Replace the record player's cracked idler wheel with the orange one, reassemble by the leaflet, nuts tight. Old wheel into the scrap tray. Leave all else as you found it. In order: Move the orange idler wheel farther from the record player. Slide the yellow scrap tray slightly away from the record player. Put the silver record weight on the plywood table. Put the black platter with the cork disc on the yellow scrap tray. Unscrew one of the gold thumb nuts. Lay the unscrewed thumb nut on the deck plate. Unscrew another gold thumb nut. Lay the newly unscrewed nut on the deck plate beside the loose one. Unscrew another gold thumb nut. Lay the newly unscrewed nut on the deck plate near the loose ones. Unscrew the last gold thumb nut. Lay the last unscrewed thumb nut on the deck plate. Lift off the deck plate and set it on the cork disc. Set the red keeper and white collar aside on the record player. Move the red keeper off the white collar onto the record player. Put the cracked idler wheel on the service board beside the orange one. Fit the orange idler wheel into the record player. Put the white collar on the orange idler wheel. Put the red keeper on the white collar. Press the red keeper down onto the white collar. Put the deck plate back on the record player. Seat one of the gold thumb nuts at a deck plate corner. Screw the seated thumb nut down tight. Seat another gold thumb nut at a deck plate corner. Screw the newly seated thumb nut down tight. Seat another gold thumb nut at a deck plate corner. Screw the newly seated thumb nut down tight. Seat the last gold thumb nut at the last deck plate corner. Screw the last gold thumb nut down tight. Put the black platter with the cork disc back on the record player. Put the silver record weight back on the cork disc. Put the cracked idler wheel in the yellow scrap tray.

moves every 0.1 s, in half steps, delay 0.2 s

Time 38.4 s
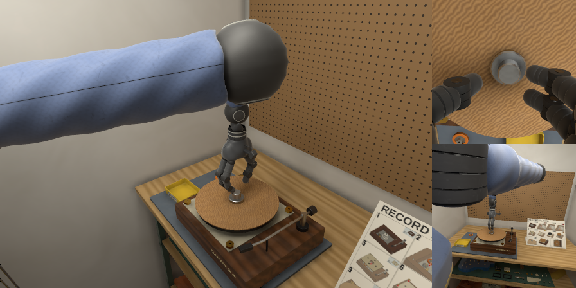C528 R512649459500600500418500443048t500464677i515534678m485534678e508525359

hold
R496512499t500505500i500495500m500495500
R494526498
R492534497t500505500i500495500m500495500
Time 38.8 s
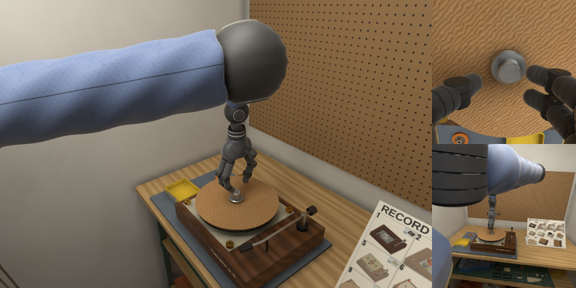C528 R512649460500600500418500443048t500464677i515534678m485534678e508525359

R493532496t500505500i500495500m500495500
R493530496t500505500i500495500m500495500e500512507
R494524498t500505500i500495500m500495500
R496512499t500505500i500495500m500495500
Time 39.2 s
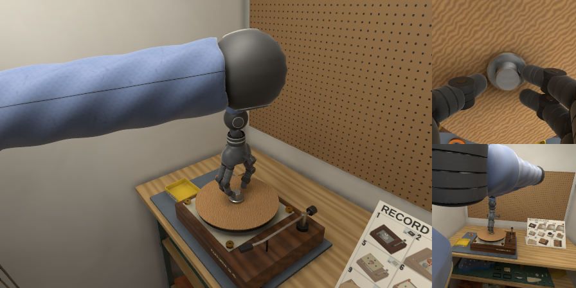C528 R511655459500600500418500443037t500470676i515529678m485529678e508528360

Rt500505500i500495500m500495500
Rt500501500i500495500m500495500
Rt500501500i500499500m500499500
R497502501t500507497i500495498m500497498
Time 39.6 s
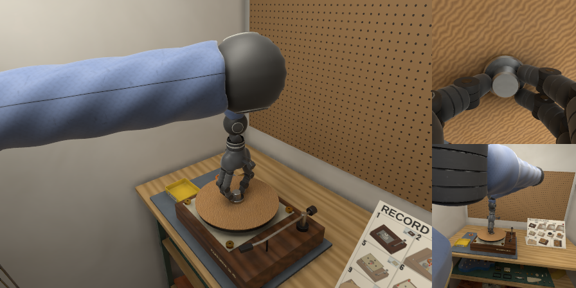C528 R511659459500600500418500443026t500475677i515524678m485523678e508529360

Rt500514495i500491497m500492497
Rt500518493i500487496m500489496
Ri500487496
Rt500517494i500486496
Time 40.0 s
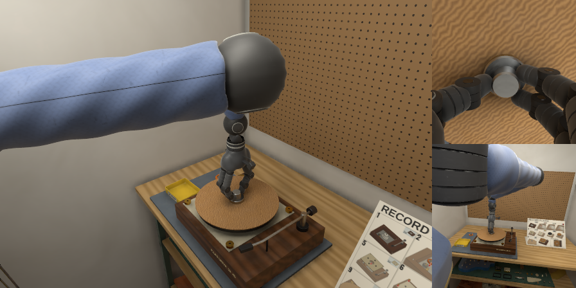C528 R511659459500600500418500443021t500477676i515523678m485519677e508529360

hold
R497492501
R497486501
R497476501
R497470498
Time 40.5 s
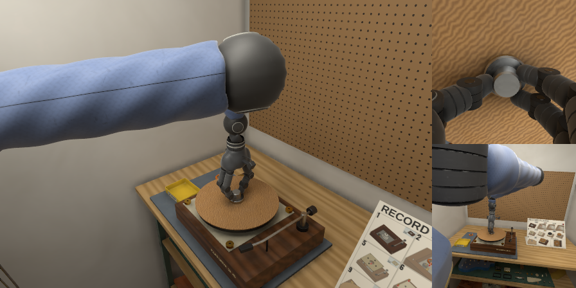C528 R511658459500600500418500443020t500478676i515523678m485518677e508529360

R496466499
R497468501
R497470501t500515494i500484494
R496470502
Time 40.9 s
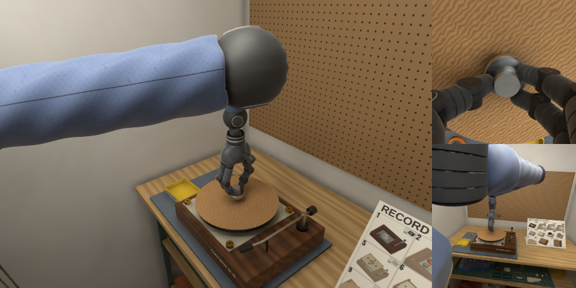C528 R511652459500600500418500443020t500478676i515523678m485519677e508527359

R490472518
R481478538e493488539
R469488566e487490569
R460498587e483502590
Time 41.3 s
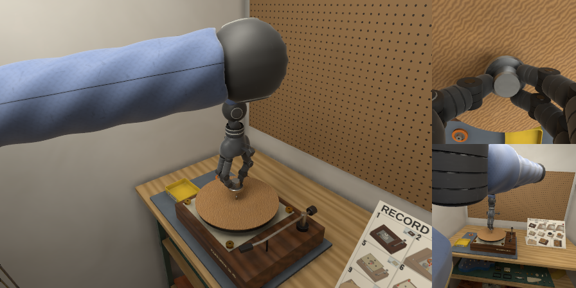C528 R510647461500600500418500443020t500478676i515523678m485518677e508524359

R456502596e479506595
R457502599e475510597
R457500599e471508596
R455502598e466506596
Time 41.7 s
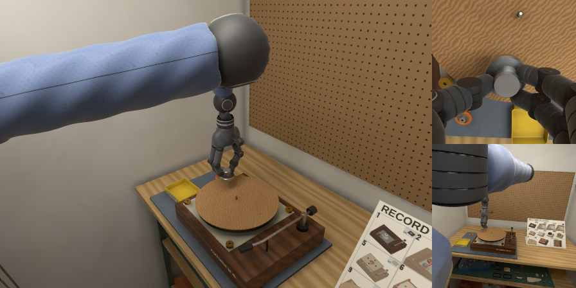C528 R502647480500600500418499443020t500478676i515523678m485518677e505524376

R455502598e463506593
R457502599
R457502599
R456504601
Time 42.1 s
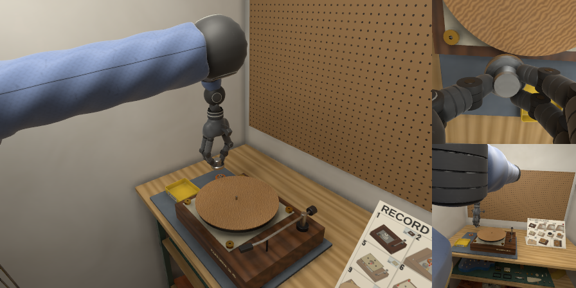C528 R494648501500600499418499443020t500478676i515523678m485518677e498525397

R457510599
R459520596
R463532593
R468544590
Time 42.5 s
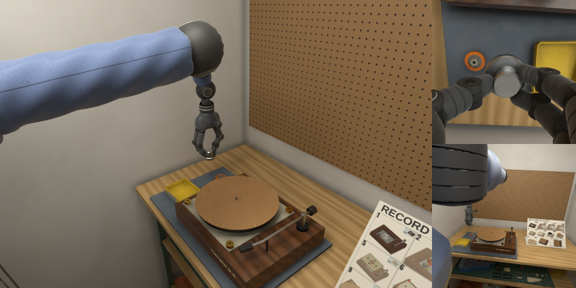C528 R485650523499600499418499443020t500478676i515523678m485518677e487529418

R474556584e425546589
R477564581
R479568577
R481570571
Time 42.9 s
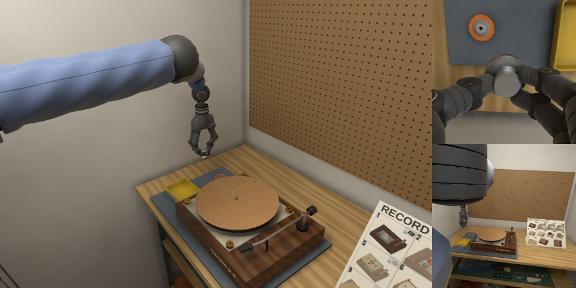C528 R479661542499600499418499443020t500478676i515523678m485518677e471538438

R485570558
R489568541
R494566520
R498562506
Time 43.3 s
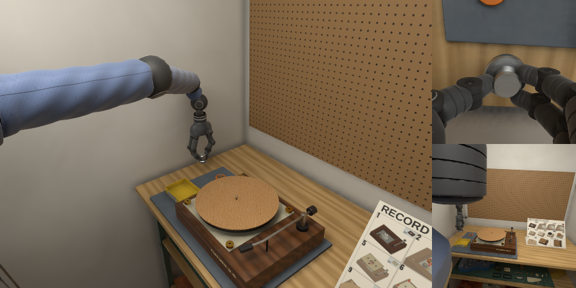C528 R475676556499600499418498443020t500478676i515523678m485518677e450553455

R501548498
R498532499
R501518498
R498514496
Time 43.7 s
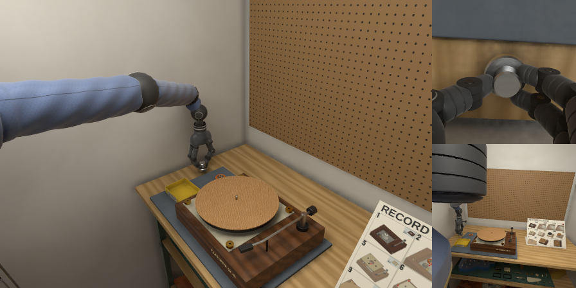C528 R475688558499600500418499443020t500478676i515523678m485518677e438565461

hold
R497500498
hold
hold
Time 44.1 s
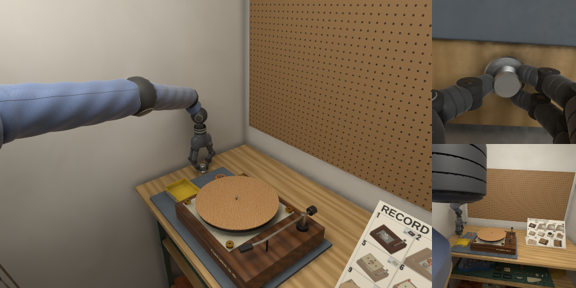C528 R475691558500600500418500443020t500478676i515523678m485518677e436568461

hold
hold
R499496494
R497496493
R497496493
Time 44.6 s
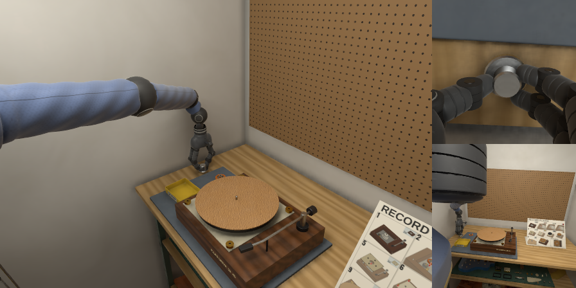C528 R475691558500600500418500443020t500478676i515523678m485518677e436569461

hold
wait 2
Rt500509497i500490497m500495499
R498498496t500502500i500498500m500499500
Rt500499500i500501500m500501500
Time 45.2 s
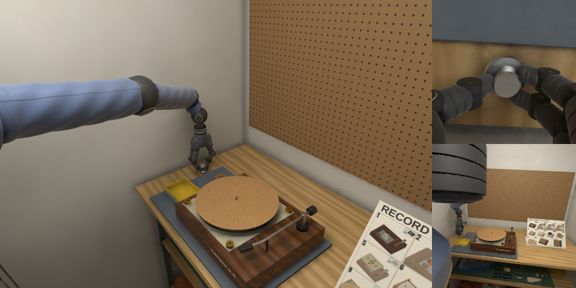C528 R475691558500600500418500443020t500478676i515523678m485518677e438568460

Rt500498500i500502500m500502500
Rt500497499i500504499m500504499
Rt500494500i500506500m500507500
Rt500490500i500509500m500512501
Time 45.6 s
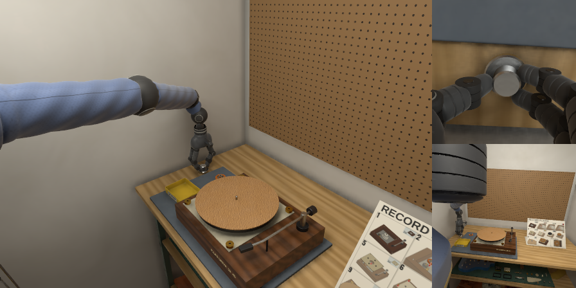C528 R475691558500600500418500443024t500476677i515525679m485520677e438568460

Rt500492500i500506500m500510501
Rt500495500
hold
hold
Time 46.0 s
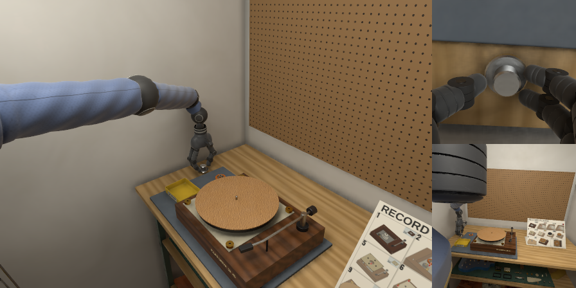C528 R476690558500600500418500443042t500467676i515533678m485530678e438568460

hold
R497496498
R497486498
R497470498
R498448496
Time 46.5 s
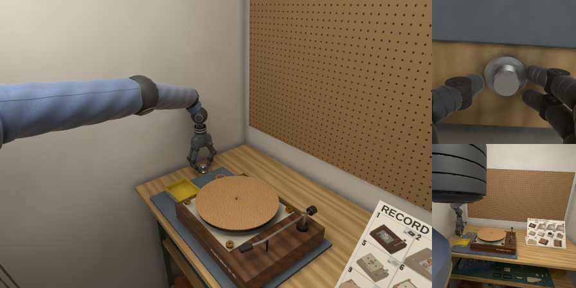C528 R475690558500600500418500443045t500466676i515533678m485533678e438567460

R498428496
R498416496
R497412498
R497410498
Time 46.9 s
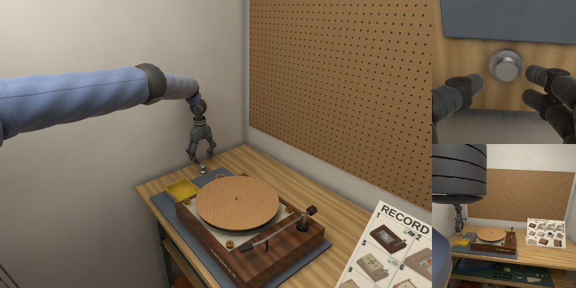C528 R476678558500600500418500443045t500466676i515533678m485533678e445558458

R497410498
R497412493
R497424483500498500500
R499454463505496496500
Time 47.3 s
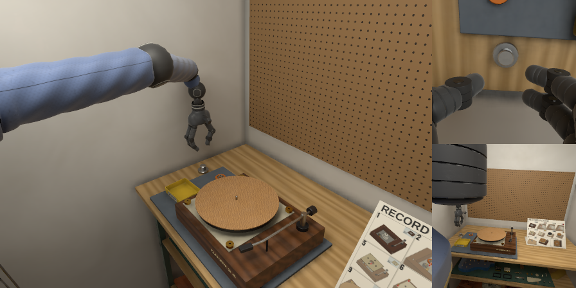C528 R475659557500600500418501443045t500466676i515533678m485533678e452545454

R500478447507496493500e584456426
R503486439510496492500
R501490428511494491500
R501496413515494488500
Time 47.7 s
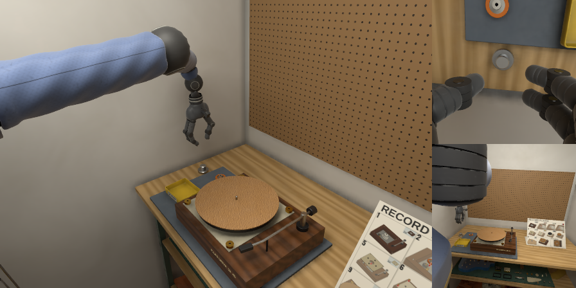C528 R476649549505600505419507441045t500466676i515533678m485533678e466533443

R500500401516494487500
R500500393517492485500
R501500392517492485500
R500502389517492485500e561488385
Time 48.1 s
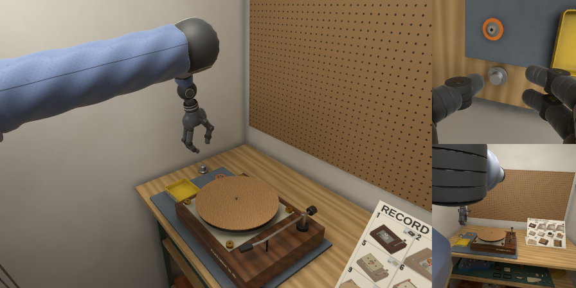C528 R477648531515598516423522439045t500466676i515533678m485533678e484528421

R502502390517492485500
R501500392517492485500
R502500390517492485500
R502500390518490484500
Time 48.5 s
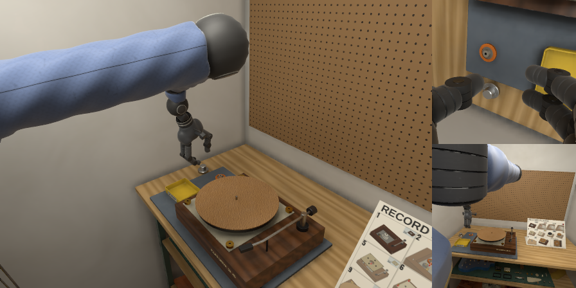C528 R478648508525592531431539439045t500466676i515533678m485533678e498525395

R504502391518492484500e533512377
R504504391518492484500
R503502393517492482500
R503502393516492484500e513530352
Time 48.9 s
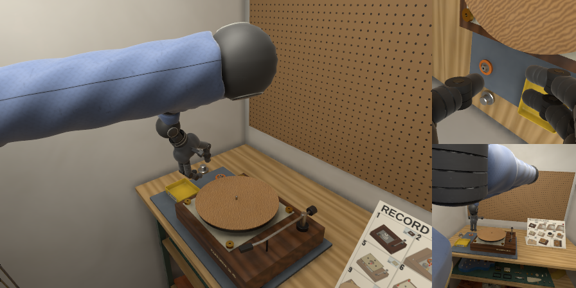C528 R479648485533583545441555442045t500466676i515533678m485533678e507527369

R503502400517492485500e509528349
R502502407516492487500e499534342
R502502415516492487500e489546335
R503502420516492487500e480554334
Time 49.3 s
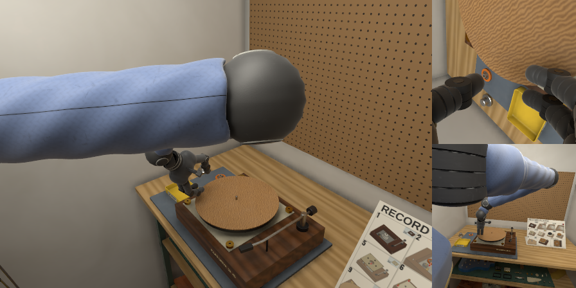C528 R480648463540573556451569446045t500466676i515533678m485533678e510532339

R504502423515494488500e468558341
R503502425515494488500
R504500423516492487500
R505502421516492487500
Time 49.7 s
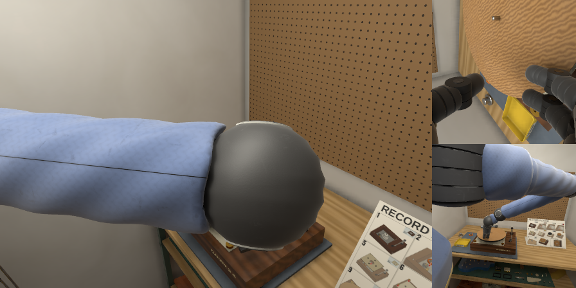C528 R481648446543563564459577451045t500466676i515533678m485533678e506542307

R506500417517492485500
R506502405520492482500
R509510402522492481500
R508526414523492480500
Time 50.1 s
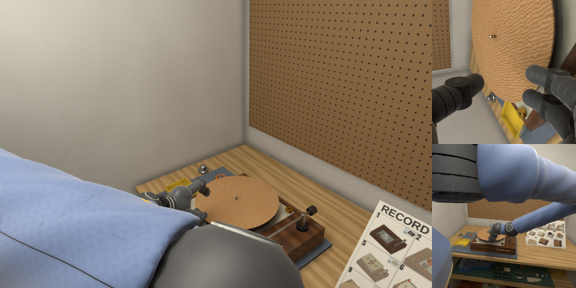C528 R482648428544553572469585457045t500466676i515533678m485533678e497550281

R506542438522494481500
R503558471521498483500e527552557
R501566491519500486500e537564584
R499560502515500488500e525570573
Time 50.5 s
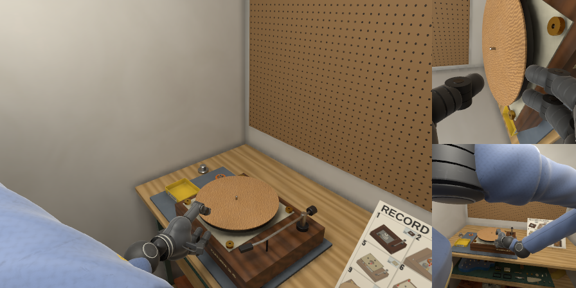C528 R484653412546536581481593469045t500466676i515533678m485533678e490554270

R496544502511500491500e510560543
R494524501
hold
hold
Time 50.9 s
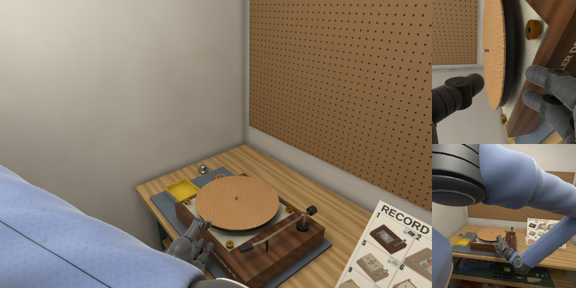C528 R484664412548525584487597478045t500466676i515533678m485533678e495567282

hold
hold
hold
R498500503
R497500505
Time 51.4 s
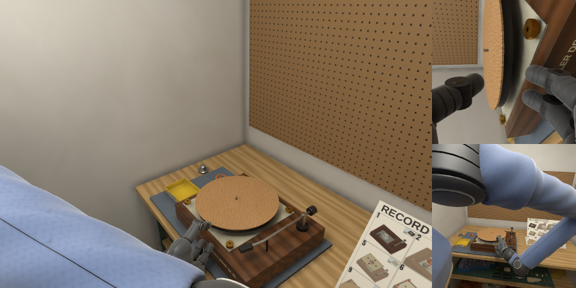C528 R484664412548525584488597478045t500466676i515533678m485533678e495568283

hold
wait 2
Rt500507502i500498502m500498502
Rt500528503i500493505m500492506
Rt500553497i500486509m500486509
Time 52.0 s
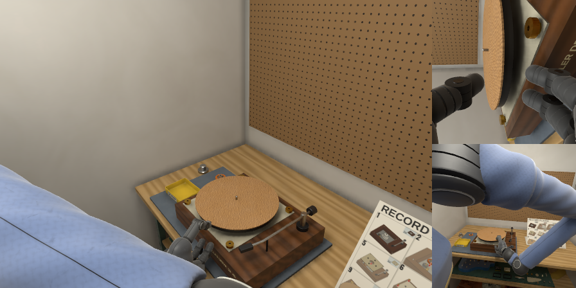C528 R484664413548525584488597478045t500466676i515533678m485533678e495569284

Rt500570483i500481508m500481508
Rt500555480i500483505m500485504
Rt500531484m500491501
Rt500523485i500486499m500490500
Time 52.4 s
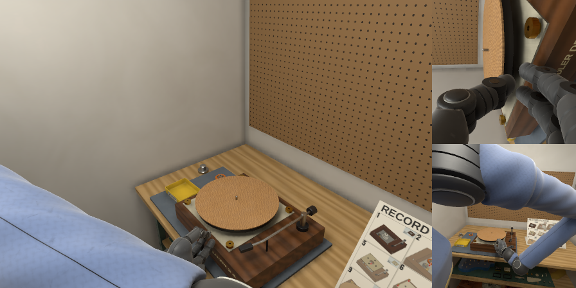C528 R484664413548525584488597478000t500514677i515524688m485523687e495569284

Rt500520487i500486498m500490499
Rt500513492
Rt500492502m500489499
Rt500486505
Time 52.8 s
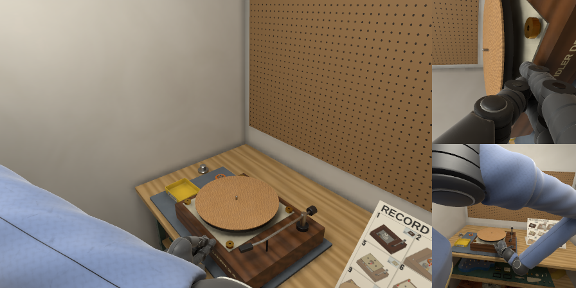C528 R484664413548525584488597478000t500523676i515528691m485529691e495569284

Rt500483506
Rt500482505
Rt500482505
Rt500482504
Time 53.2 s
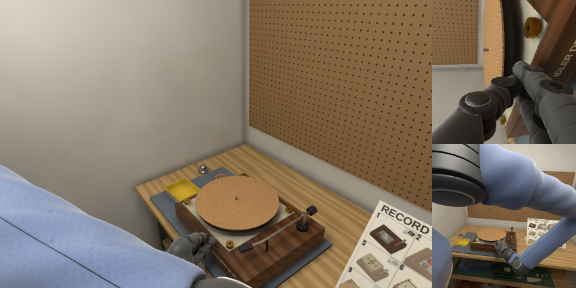C528 R484664413548525584488597478000t500512680i515519690m485521691e495569284

Rt500482503
Rt500482502
Rt500482501
Rt500482499
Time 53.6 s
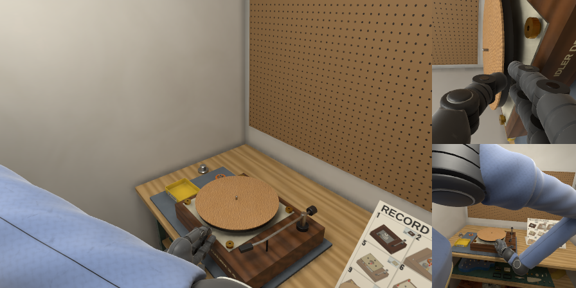C528 R484664413548525584488597478004t500490685i515514689m485518690e495569284

Rt500482498
Rt500482498
Rt500483497
R502508508503500499500t500484496
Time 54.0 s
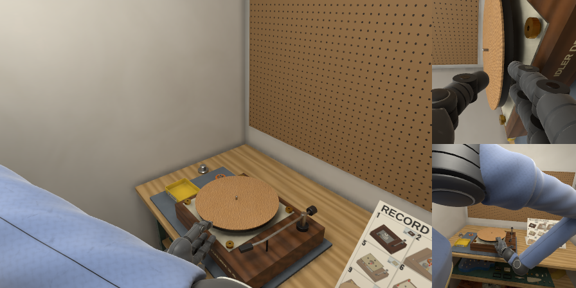C528 R484664413548525584488597478026t500468685i515514689m485518690e495569284

R509518523507500497500t500491497e500530517
R511522530507500497500t500498497e495540514
R511520527505500496500t500504498e493538510
R509514523t500506498e494526505
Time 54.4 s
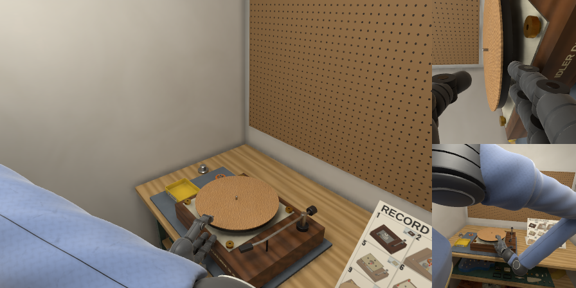C528 R485666415548523585488597481045t500449681i515514689m485518690e495572286

R509508518501500498500t500507498e494516501
R508504517t500508497e496510499
R508500517t500508497e497506498
R509498518t500508496e498502499
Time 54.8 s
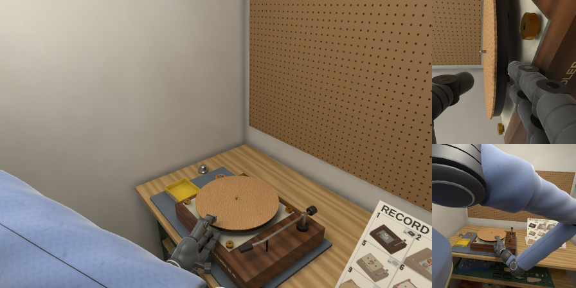C528 R488669420549520585490598483039t500454679i515514689m485518690e494578287

R509498518t500506497
R510496521
R514494529t500502498
R517496536
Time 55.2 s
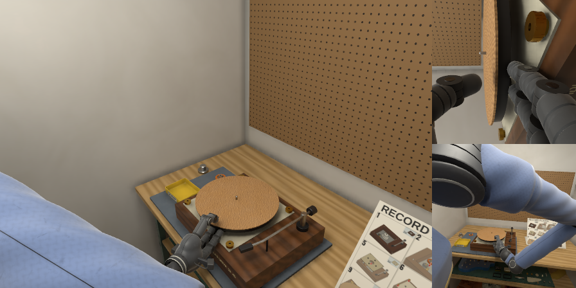C528 R490669423549520585490598483029t500464675i515513689m485517690e494578287

R517496536
R519498540
R522498542t500500501i500498500
R523500545t500499501e510504531
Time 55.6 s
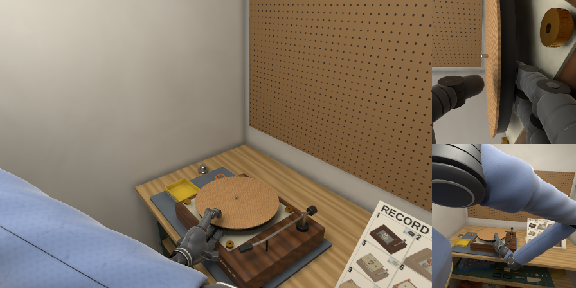C528 R493668430549520585490598483028t500466673i515515689m485517690e495579290

R525500546e511504534
R521500543t500499501
R520500538
R512500525
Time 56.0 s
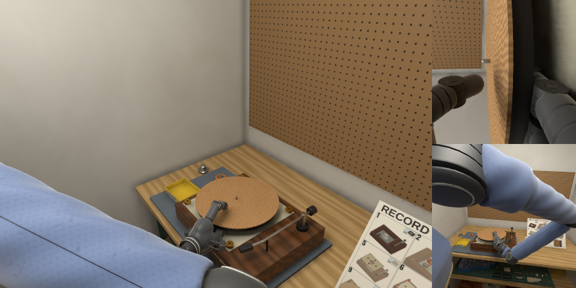C528 R499668439549520585490598482029t500465674i515517690m485518690e497579296

hold
Rt500501499
hold
Rt500506501i500495499m500494499
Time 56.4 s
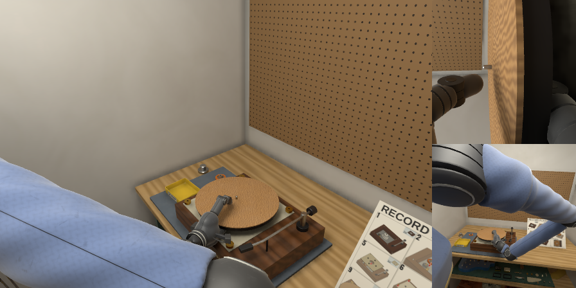C528 R502668444549520585490598483029t500465674i515516690m485517690e498580299

R497496501508500496500t500530504m500493499
R496490499516500491500t500554500i500494499m500493498
R494484498521500487500t500571485m500492498
R495484497523502487500t500572468i500491498m500487497
R494490498523502487500t500564465i500486498m500479496
